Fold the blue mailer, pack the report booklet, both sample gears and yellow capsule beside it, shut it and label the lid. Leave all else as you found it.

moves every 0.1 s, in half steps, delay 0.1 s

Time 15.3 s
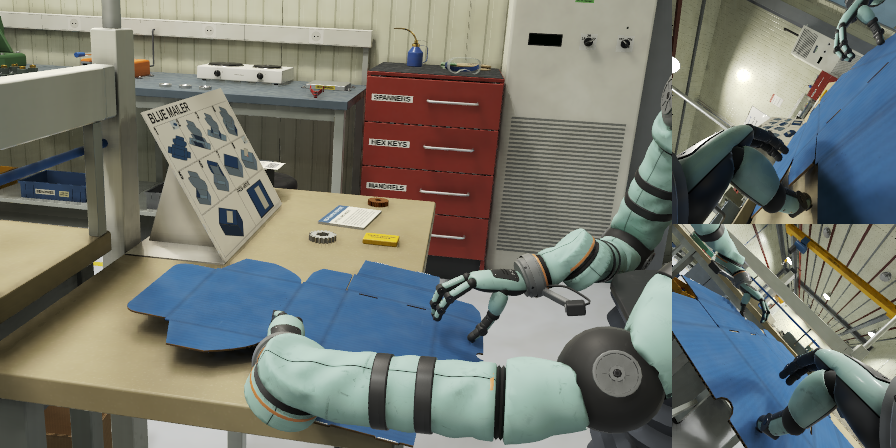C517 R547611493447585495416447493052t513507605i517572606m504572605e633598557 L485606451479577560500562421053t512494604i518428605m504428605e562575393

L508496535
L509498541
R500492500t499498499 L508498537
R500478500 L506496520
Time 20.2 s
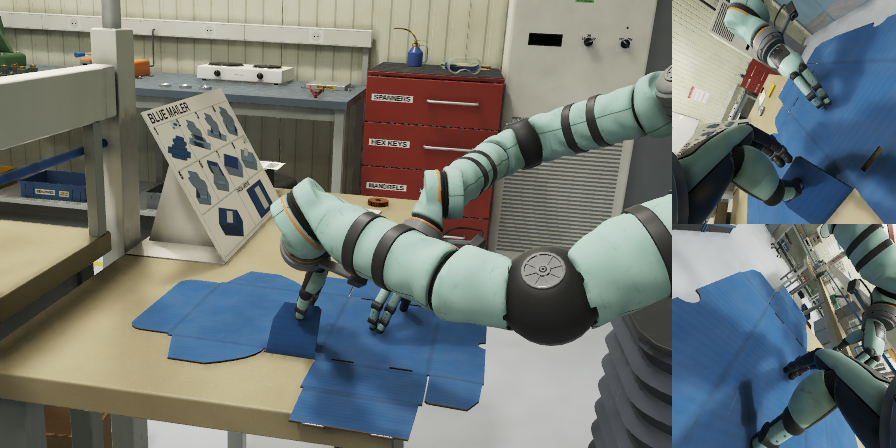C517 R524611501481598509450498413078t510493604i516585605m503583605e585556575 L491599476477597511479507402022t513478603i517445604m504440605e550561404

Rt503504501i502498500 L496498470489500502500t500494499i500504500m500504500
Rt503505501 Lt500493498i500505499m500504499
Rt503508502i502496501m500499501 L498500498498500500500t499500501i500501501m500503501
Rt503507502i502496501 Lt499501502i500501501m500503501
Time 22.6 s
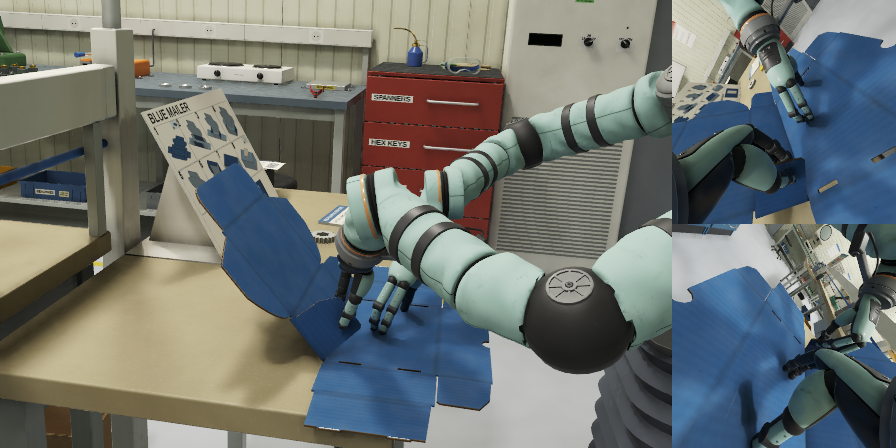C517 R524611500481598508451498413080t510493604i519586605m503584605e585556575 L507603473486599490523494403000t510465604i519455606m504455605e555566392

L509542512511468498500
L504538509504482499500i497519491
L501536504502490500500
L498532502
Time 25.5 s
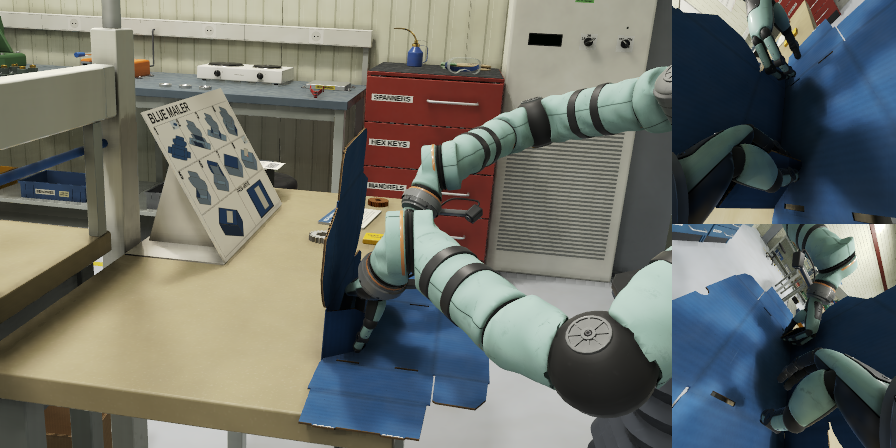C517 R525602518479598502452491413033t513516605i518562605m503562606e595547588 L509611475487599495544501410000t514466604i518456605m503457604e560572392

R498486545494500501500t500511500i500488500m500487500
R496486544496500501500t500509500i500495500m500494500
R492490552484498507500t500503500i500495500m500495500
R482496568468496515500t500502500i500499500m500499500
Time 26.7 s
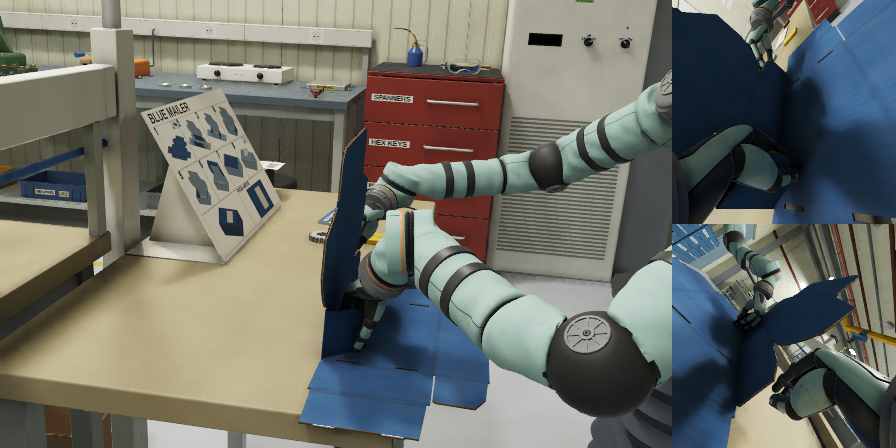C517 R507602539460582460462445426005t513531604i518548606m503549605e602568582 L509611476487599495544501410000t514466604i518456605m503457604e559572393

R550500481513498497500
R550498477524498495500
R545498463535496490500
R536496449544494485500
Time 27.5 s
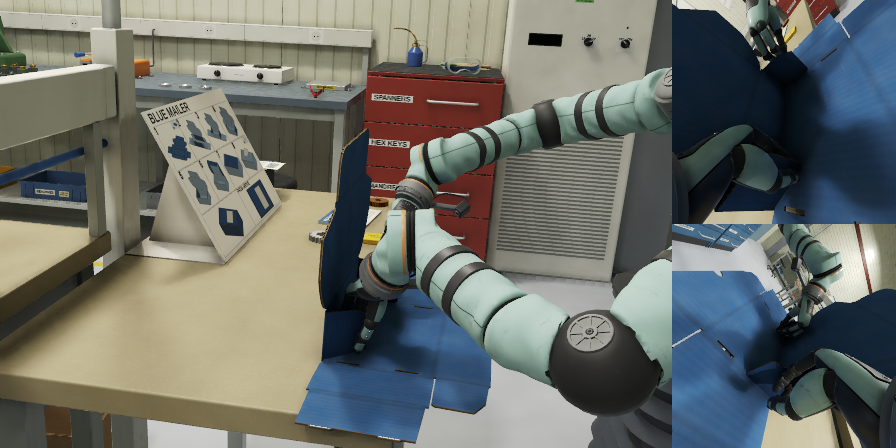C517 R522601525470595502460489409000t513530605i517544604m504539601e598548590 L510611475486599493544500410000t511469605i518458605m503459603e559572392

R488506427512498503500i500507502m500513506
R475504439507500506500i500505501m500513505
R471500456504500509500i500501500m500508502 L502518500
R468498468502500511500m500505501 L504510501
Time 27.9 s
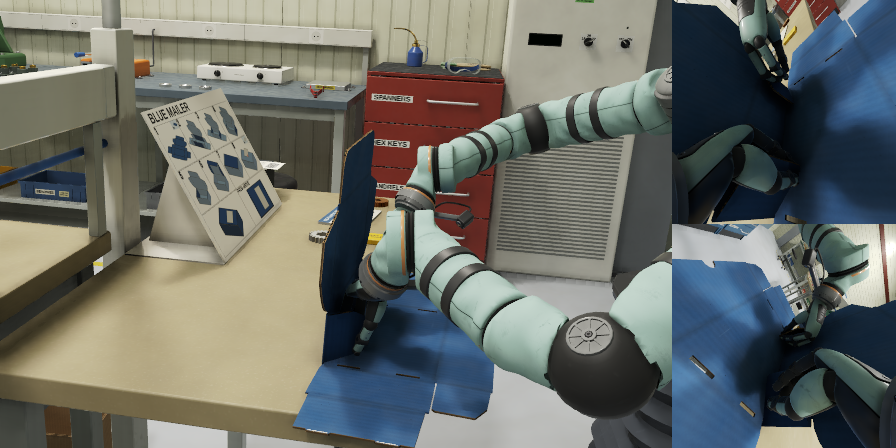C517 R518602511466594507461493408009t513530605i518550605m504552607e590552582 L509611475487599494544500410000t511469605i518458605m503460603e559572392

R484498490501502504500i500499500 L504504501
R514498518499508496500m500501500 L504498501
R535496537498514489500m500500499 L504494501
R537496552497522487500m500498499
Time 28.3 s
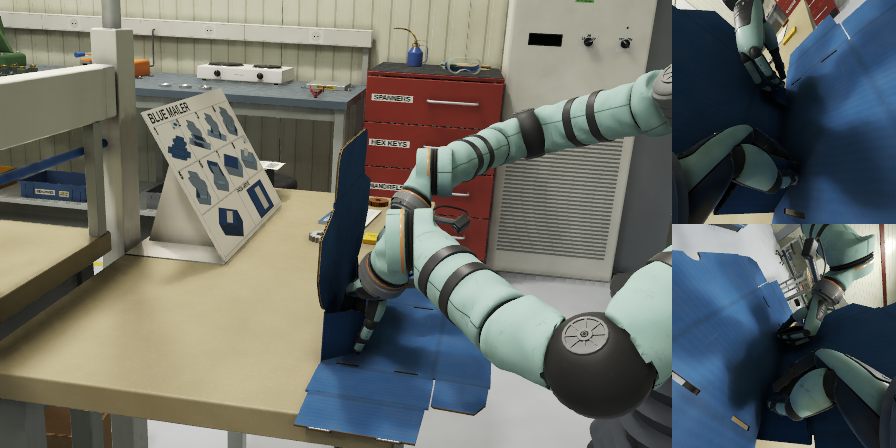C517 R519602514468594509455493411009t513530605i518549605m504554606e592552584 L510610475487599493544500410000t511468605i518457605m503458604e559572392

R539498556491532488500t500495500i500505500m500503499 L502498500m501506496
R544498551481546492500
R554498531476556497500t500494500i500505500m500503500
R567498501473560502500t500492500i500507500m500504500
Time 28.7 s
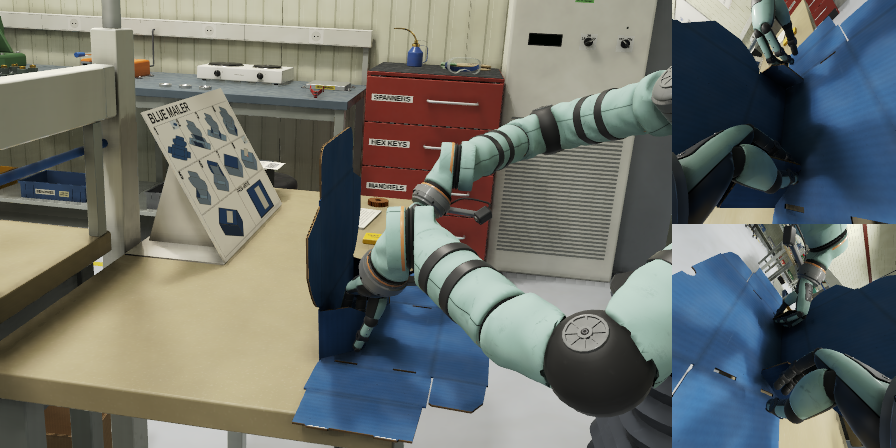C517 R529602524477597506428487431017t513525605i518554605m504556605e605554592 L510610475487599493544500410000t511467605i518457605m503457604e559571392

R571496459473556508500t500495500i500504500m500502500 L502504498
R565496414478548517500t500492500i500509500m500507500 L502510498
R558496390480542524500t500497500i500503500m500502500 L500516498
R557496384482540527500t500493500i500507500m500507500 L500518498
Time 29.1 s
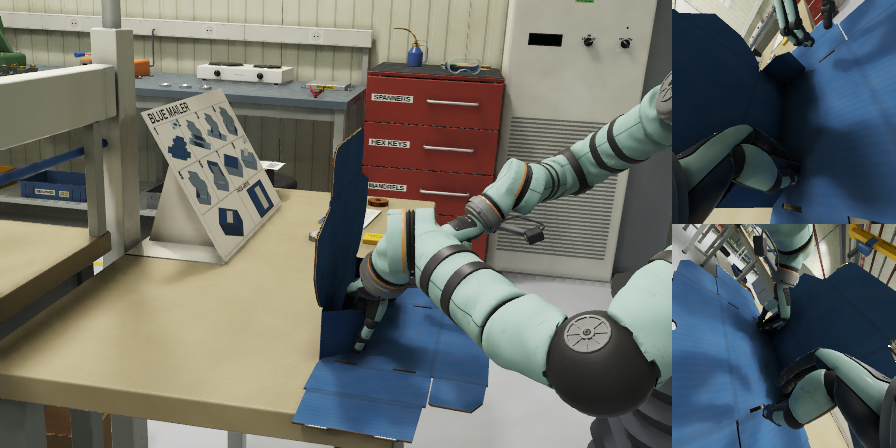C517 R543601509467594498412468466031t513518605i518561605m504561606e616578580 L510611475487599494544500410000t511468605i518458605m503458603e559572392

R557498386482538527500t500491500i500509500m500509500e553624358 L500520498
R554504389482536527500i500508500e557594359 Lt504476489m501505498
R549518402487530528500e552560387
R544536426493518529500e542532432
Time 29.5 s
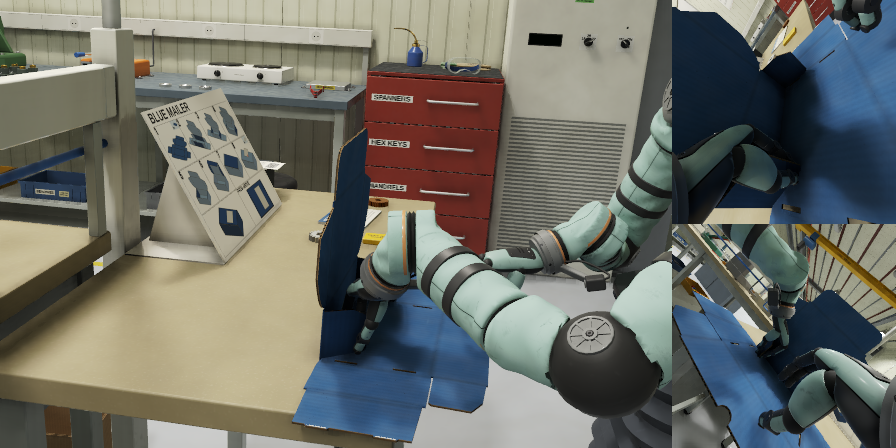C517 R554603486448585498415448495047t513510605i518569605m504570606e628599552 L510611475487599494544501410000t511468605i518458605m504458604e559572393

R525548452497506524500e523514470
R496550481499502512500e501502494
R469536499
R455514506
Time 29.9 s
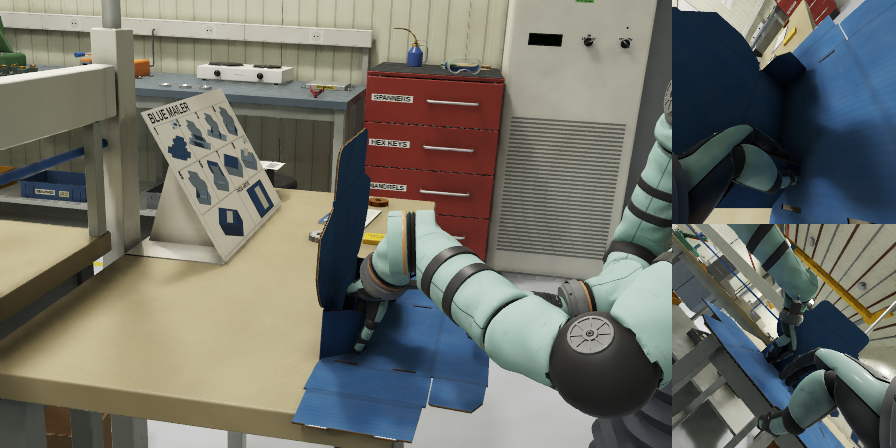C517 R554612480438579500421438499048t513509605i518570605m504570606e630600548 L510611475487599494544501410000t511468605i518458605m504458604e559572393

R462500506
R481496504
hold
hold
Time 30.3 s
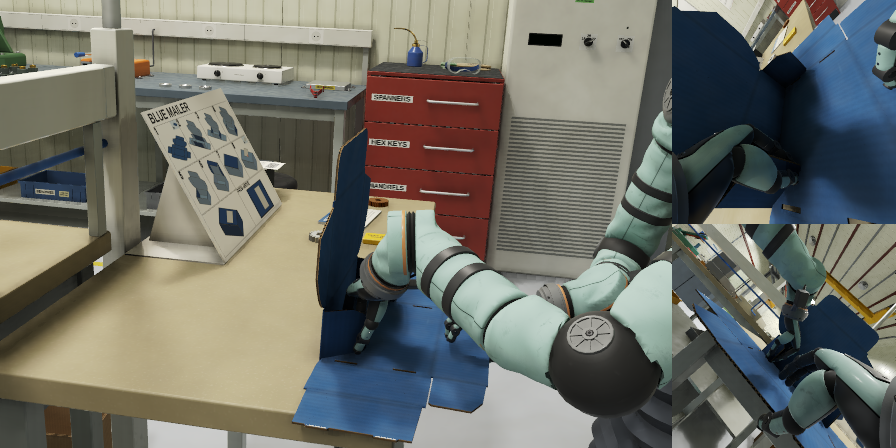C517 R549613480439579499421439499048t513509605i518570605m504570606e626600548 L510611475487599494544501410000t511468605i518458605m504458604e559572393

hold
hold
R498500502
R495502503
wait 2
R498496500t500501500i500499500m500499500
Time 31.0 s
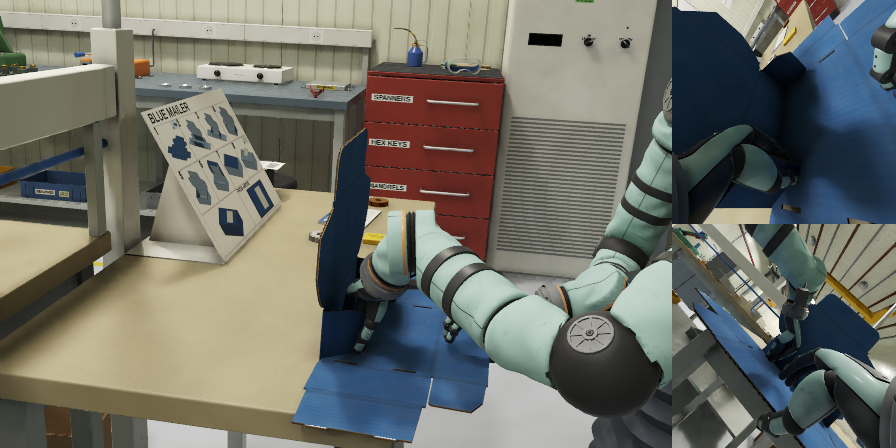C517 R549613481439579499421439499049t513508605i518570605m504570606e626600549 L510611475487599494544501410000t511468605i518458605m504458604e559572393

R498488498500504500500i500495500m500495500
R499478494500506500500
R495468493500506500500t500500499i500495500m500495500
R491458496500506500500t500500499i500495500m500494500e488504481
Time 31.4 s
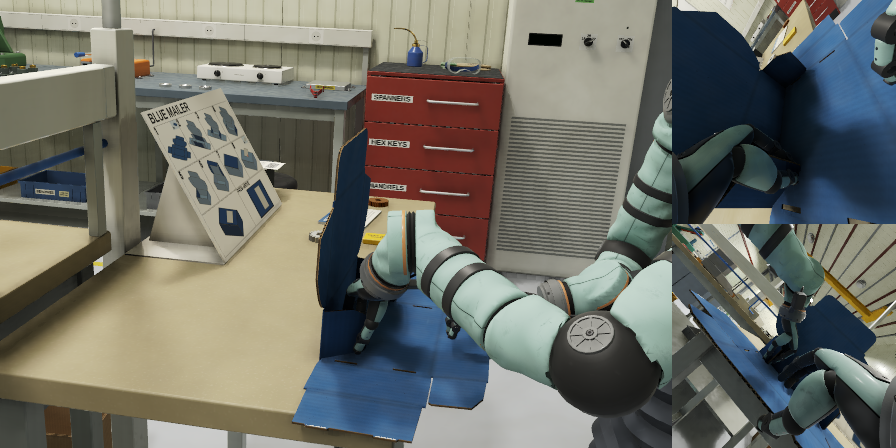C517 R549609480439579502421439502046t512507605i518565605m504565606e627601545 L510611475487599494544500410000t511468605i518458605m504458604e559572393

R484452500t501508500m500498499
R477452503t501519499i500492499m500496499
R466458507t502530496i500487497m500495498
R457466509t503529494i500487496m500494498
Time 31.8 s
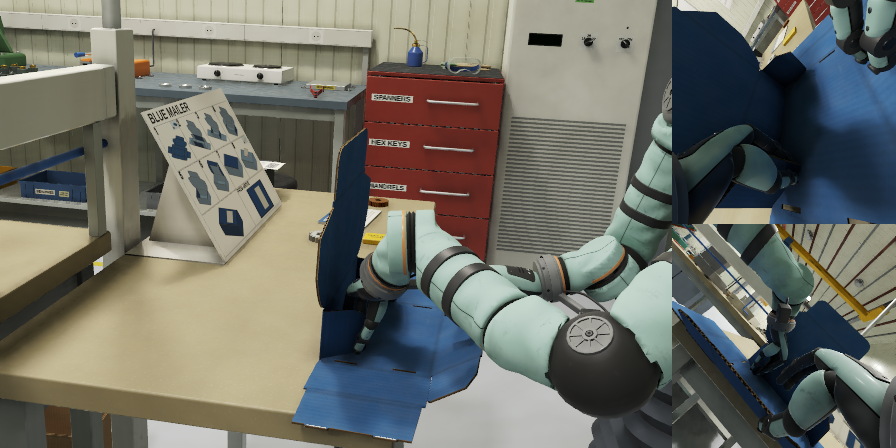C517 R544600480439579502421439503033t512513604i518556604m504561605e622601543 L510611475487599494544501410000t511468605i518458605m504458604e559572393

R451476509t503528493i499487496m500491498e461488501
R448486511t501497501i500510502m500503501
R448496513t500490503
R448506513t499486503i501514503
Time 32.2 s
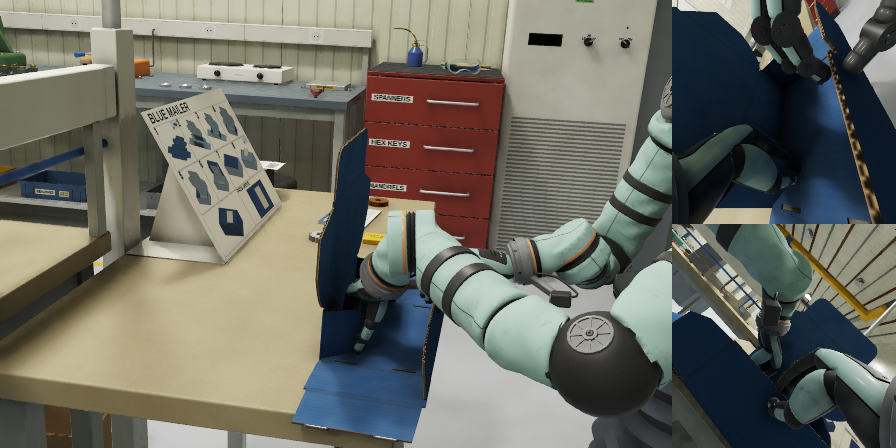C517 R534596482439579502421439503023t514522604i517556604m504559604e614598543 L510611475487599494544501410000t511468605i518458605m504458604e559572393

R455516510t499488501i500507501m500504501
R469518509
R510500502t499489499i500507500m500507500e505502507
R548484499t499494500i500502500m500502500e526510504
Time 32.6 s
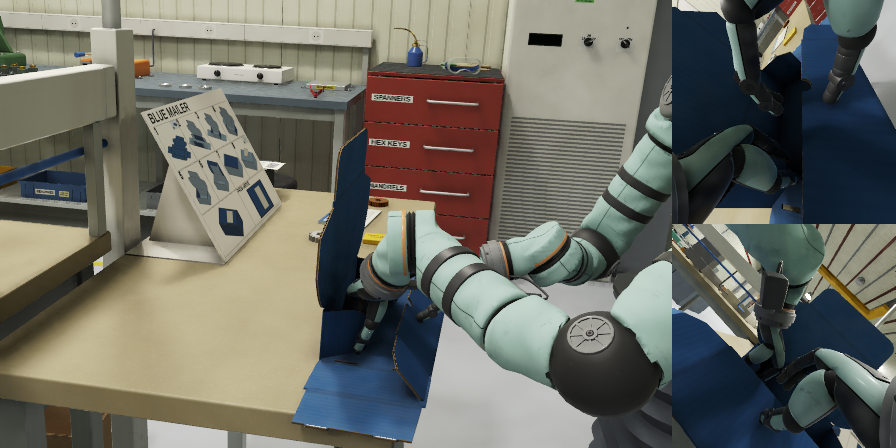C517 R529598483439579502421439503040t513511605i517564605m504563605e612597544 L510611475487599494544501410000t511468605i518458605m504458604e559572393

R563490512500498500500t499490499i500506500m500507500e545510520
R561504537500496500500t499494500m500504500e552504549
R552516567500494500500t499491499i500509500m500509500e553490584
R539522591500492500500t500500501i500505500m500505500e551470608
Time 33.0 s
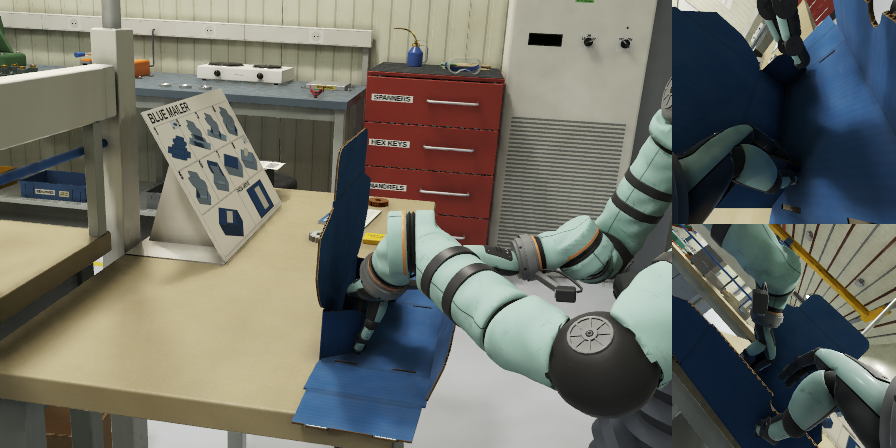C517 R542598491439579500421439501056t512502604i517570605m504570605e622598554 L510611475487599494544501410000t511468605i518458605m504458604e559572393

R522520603500492498500t501497500i500509500m500509500e545452617
R510514607500492498500t501498500i500508500m500508500e540436614
R505510602500492498500e536430603
R505510594501492496500t500498500e533426588
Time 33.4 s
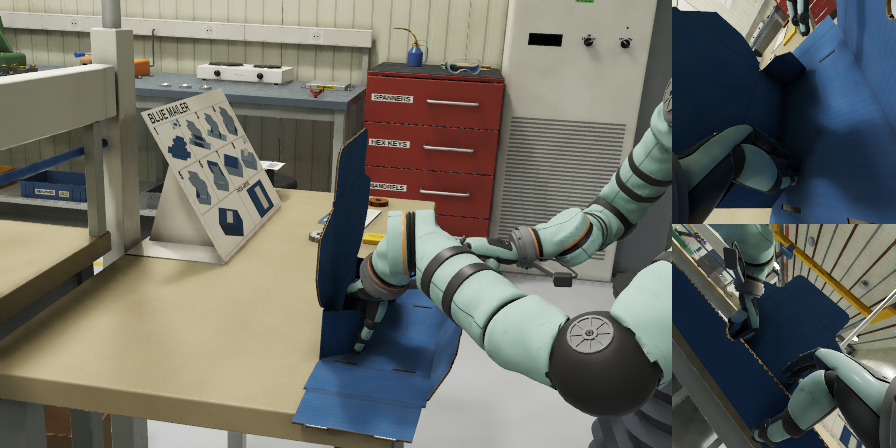C517 R545602514439579496421439495068t513499604i518580605m504579605e631584579 L510611475487599494544500410000t511468605i518458605m504458604e559572392

R498508580501492496500e523428571
R487502565503490495500
R467494538505484495500
R447486508505480495500
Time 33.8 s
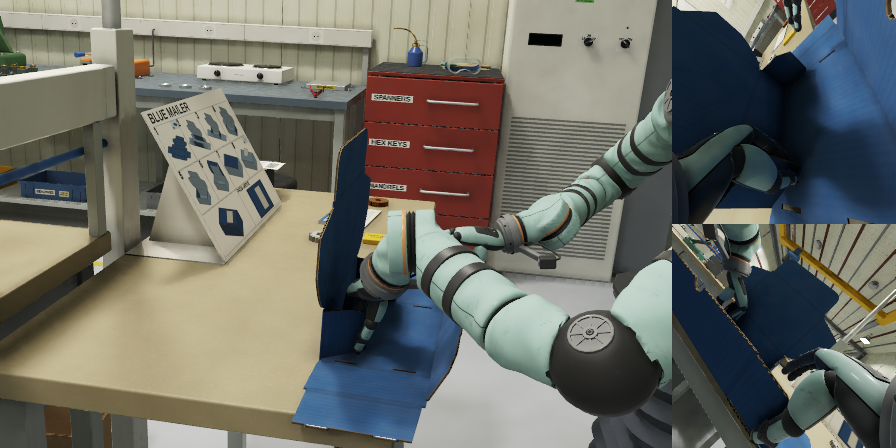C517 R542602527443581492420442487071t513497604i518581605m504580605e632570591 L510611475487599494544500410000t511468605i518458605m504458604e559572393

R440480484505474495500
R446480469505468497500
R455484455505466489500
R463488444505468479500t500502501e400432498
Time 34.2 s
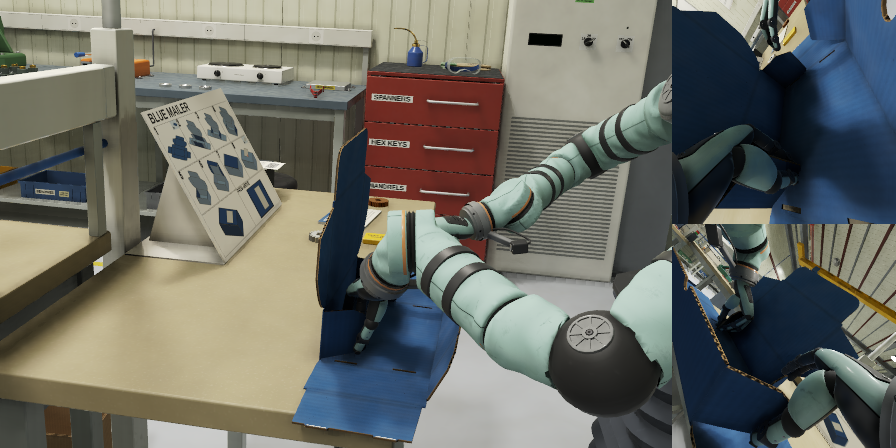C517 R531599521450585484422447466071t512497604i518581605m504581605e616561593 L510611475487599494544500410000t511468605i518458605m504458604e559572393

R475492439509474469500
R486500435515480462500
R496506437517486463500t501502500
R505512444516490467500t501502500
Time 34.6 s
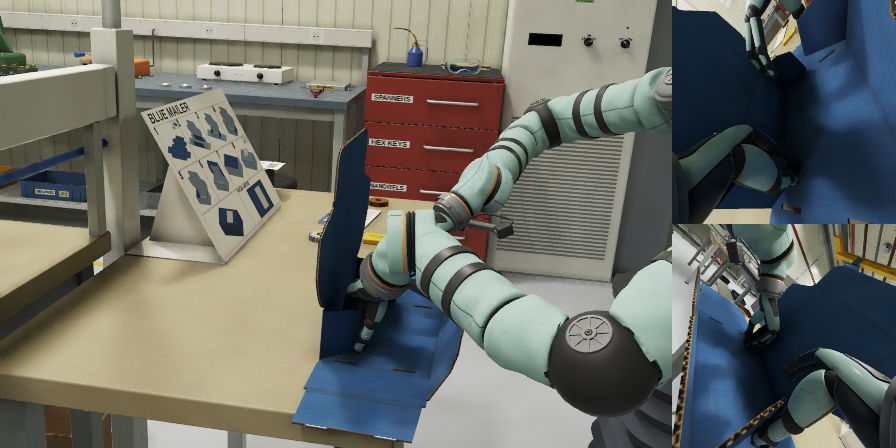C517 R528600507475596486418471450071t512497605i518581605m504581605e594546587 L510611475487599494544500410000t511468605i518458605m504458604e559572393

R511518451514492473500t502502500
R511518459513494478500
R507510477509496486500
R503500497501498496500t501503500i500497500m500497500
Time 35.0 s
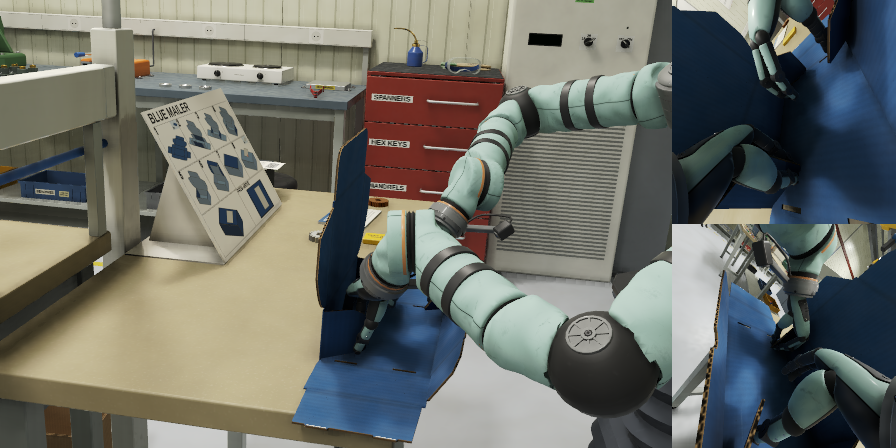C517 R531604499491599495418489444069t512499605i518581605m504581605e583542580 L510611475487599494544500410000t511468605i518458605m504458604e559572393

R501486531495500505500t501507500i500492500m500491500 L500520498
R504472563491500510500t501511500i500488500m500488500
R517468570491498512500t500511500i500488500m500488500
R530466566493494511500t500511500i500488500m500488500
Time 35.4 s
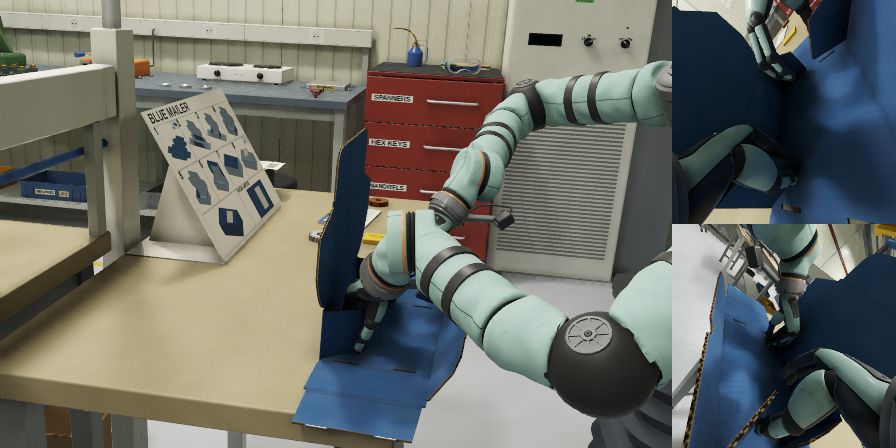C517 R532599510484598490419481444049t513508605i517570605m504570605e593539589 L510611475487599494544500410000t511468605i518458605m504458604e559572392

R537464564498490502500t500510500i500489500m500489500
R539464562503484495500t500508500i500495500m500495500e548414533
R543474565508474492500t500503500i500496500m500496500e537398519
R548488568509468488500i500499500m500499500e533396510
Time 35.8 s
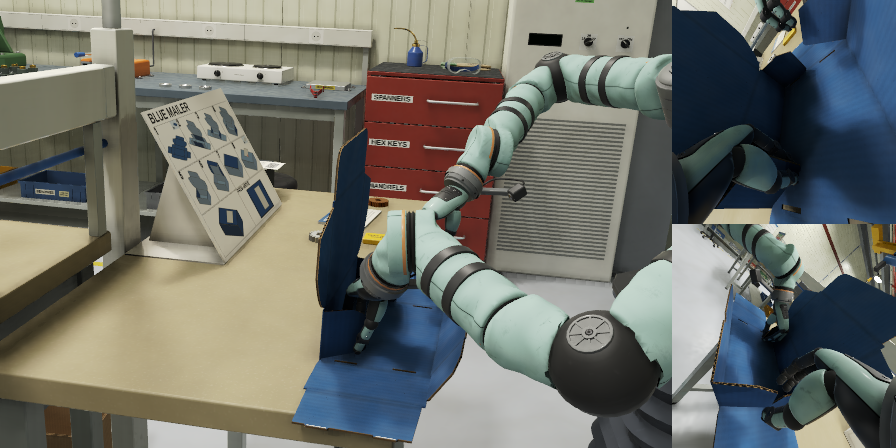C517 R542592524487599490427483434030t513518605i517561605m504560605e605522597 L510611475487599494544500410000t511468605i518458605m504458604e559572393

R545502566504468491500t501506498i500494499m500496499e530422505
R536514557500472498500t500502500i500499500m500499500e535478510
R534524551498476502500t501509498i500494499m500497499e548526521 Le504510499
R535538545491474502500t500499500i500502500m500501500e558564524
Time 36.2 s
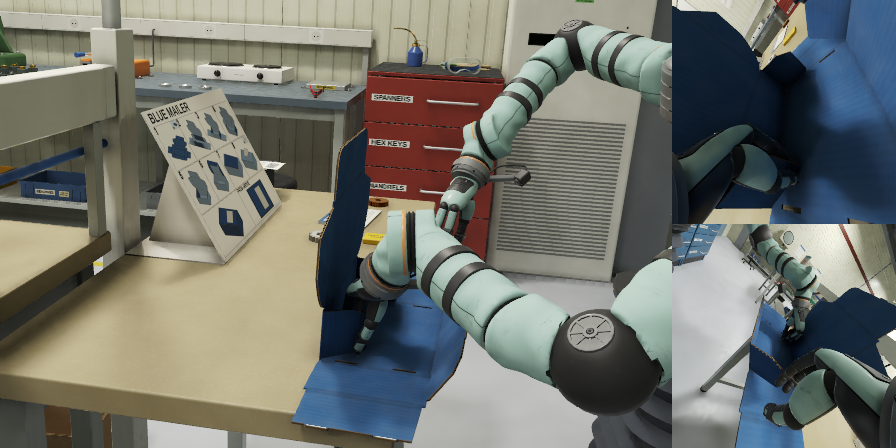C517 R551595537491599489442486420023t513522604i517557605m504558605e614516600 L510611475487599494544500410000t511468605i518458605m504458604e559572393

R533552542481472510500t500498500e557582519
R530562538474476515500e554586514
R517542522481486512500e532564505
hold
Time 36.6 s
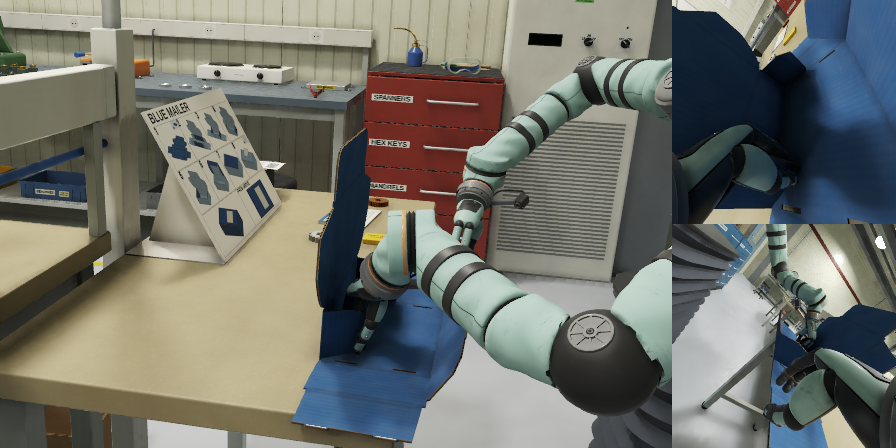C517 R557606545486595473458469414026t513520604i517559605m504559605e625532603 L510611475487599494544500410000t511468605i518458605m504458604e559572392

hold
hold
hold
hold
R507518495486504507500e527544500 L499522496504502491500
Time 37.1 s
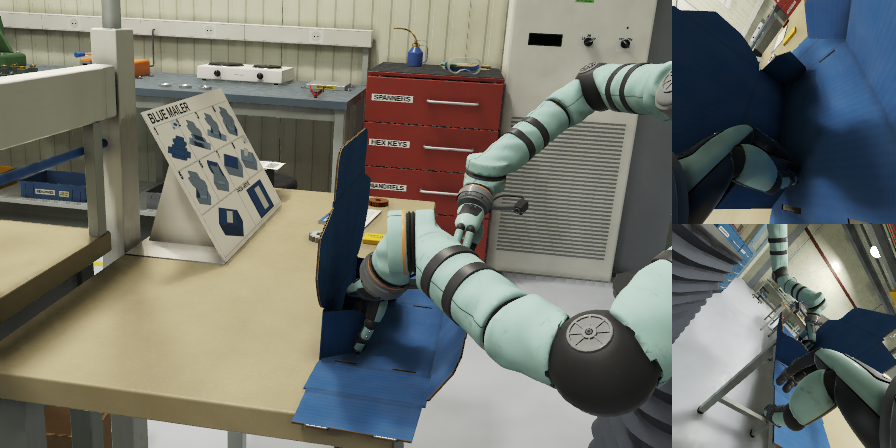C517 R557606545486595472459469414026t513520604i517559605m504559605e625532603 L510611475487599494544500410000t511468605i518458605m504458604e559572393

R516536493470508516500e563602494 L497522495508502481500
R517544496465510519500e585634478 L497522495509500477500
R515556495460514524500e594660448 L497522497512500474500
R510566492455518527500e590676412 L495520495513502470500
